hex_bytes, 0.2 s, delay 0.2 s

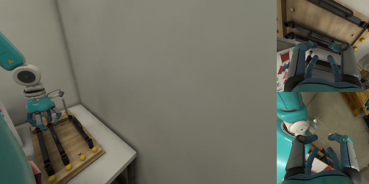R 117 -270 -416, 13 98 -14, -68 -1 -73, 40, tips 0 -27 123, 27 0 123, 0 27 123, -27 0 123. L -392 300 358, -2 100 -1, 92 2 40, 42, tips 0 28 123, 27 0 123, 0 -27 123, -27 0 123. Base. Head 43 23. Camera 439, 0 39 92, 100 0 0

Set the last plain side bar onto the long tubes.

800800800800800800AE28008008008008008008008008008008008007AA74883F7E281D99FAB1800800800800800800800800800800800800800800800800800
